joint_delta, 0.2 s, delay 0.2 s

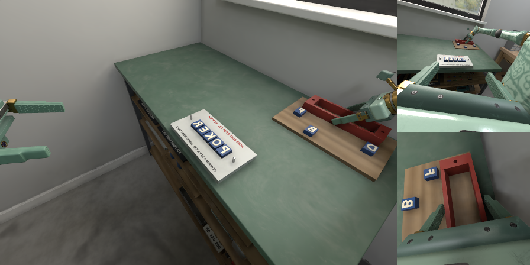R joints 87 59 -80 43 -80 74 -85, 636 -521 37, 49 38 -78, 62 -79 1, 92. L joints 1 60 28 122 -71 79 -75, 399 274 214, 29 -93 -21, -95 -30 -2, 110. Torso joints 275. Base. Camera 173 -1 431, 69 0 -72, -1 -100 0

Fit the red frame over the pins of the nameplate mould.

R495498502495504499496500 B500500500
